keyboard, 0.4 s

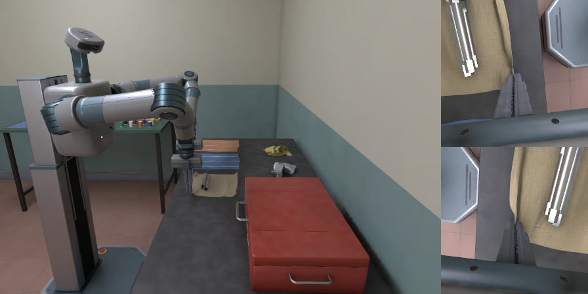R -149 612 1234, 1 100 3, 100 -1 -4, 2. L -155 602 1424, 3 99 -11, -100 3 4, 2. Base. Camera 625, 0 31 95, 100 1 0

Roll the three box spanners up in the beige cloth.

R> d3 r7 i1 x2 L> d3 r5 s1 j1
